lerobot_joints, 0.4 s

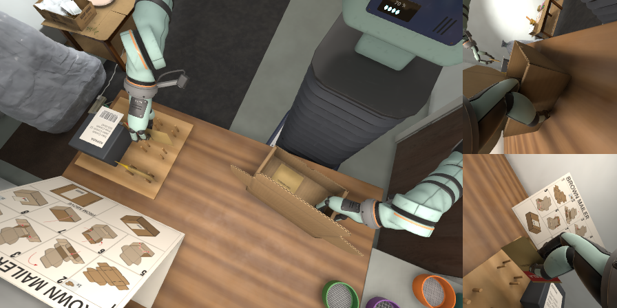R joints 44 76 -43 96 77 -58 32, 554 -389 149, 6 -16 -99, 96 28 1, 5, tips 12 29 104, 17 46 105, 3 47 105. L joints 19 18 -17 102 72 -86 -45, 455 103 15, 38 0 -93, 0 100 0, 6, tips 12 -30 103, 17 -47 103, 3 -50 104. Torso joints 262. Base. Camera 633 -72 662, -27 -20 -94, -56 83 -2
{"right_j1.pos": 44.4, "right_j2.pos": 75.7, "right_j3.pos": -42.8, "right_j4.pos": 96.1, "right_j5.pos": 77.5, "right_j6.pos": -58.5, "right_j7.pos": 31.5, "right_grip.pos": 6, "right_thumb_x.pos": 12.4, "right_thumb_y.pos": 29.1, "right_thumb_z.pos": 104.3, "right_index_x.pos": 17.4, "right_index_y.pos": 46.4, "right_index_z.pos": 104.9, "right_middle_x.pos": 3.2, "right_middle_y.pos": 47.4, "right_middle_z.pos": 104.7, "left_j1.pos": 19.1, "left_j2.pos": 18.4, "left_j3.pos": -17.4, "left_j4.pos": 102.2, "left_j5.pos": 72.4, "left_j6.pos": -86.3, "left_j7.pos": -45.3, "left_grip.pos": 8, "left_thumb_x.pos": 11.8, "left_thumb_y.pos": -29.6, "left_thumb_z.pos": 103.5, "left_index_x.pos": 17.1, "left_index_y.pos": -47.3, "left_index_z.pos": 103.3, "left_middle_x.pos": 3.3, "left_middle_y.pos": -49.7, "left_middle_z.pos": 104.2, "t1.pos": 261.6, "forward.pos": 0.0, "left.pos": 0.0, "turn_left.pos": 0.0}

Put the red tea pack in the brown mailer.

{"right_j1.pos": 38.6, "right_j2.pos": 81.1, "right_j3.pos": -40.2, "right_j4.pos": 116.4, "right_j5.pos": 85.5, "right_j6.pos": -49.0, "right_j7.pos": 13.8, "right_grip.pos": 0, "right_thumb_x.pos": 13.7, "right_thumb_y.pos": 38.2, "right_thumb_z.pos": 101.5, "right_index_x.pos": 16.8, "right_index_y.pos": 40.2, "right_index_z.pos": 103.1, "right_middle_x.pos": 4.0, "right_middle_y.pos": 45.2, "right_middle_z.pos": 104.4, "left_j1.pos": 19.2, "left_j2.pos": 18.1, "left_j3.pos": -17.5, "left_j4.pos": 100.7, "left_j5.pos": 71.7, "left_j6.pos": -85.5, "left_j7.pos": -46.5, "left_grip.pos": 0, "left_thumb_x.pos": 13.7, "left_thumb_y.pos": -38.3, "left_thumb_z.pos": 100.6, "left_index_x.pos": 17.4, "left_index_y.pos": -45.5, "left_index_z.pos": 102.9, "left_middle_x.pos": 3.3, "left_middle_y.pos": -49.9, "left_middle_z.pos": 103.6, "t1.pos": 261.0, "forward.pos": 0.0, "left.pos": 0.0, "turn_left.pos": 0.0}
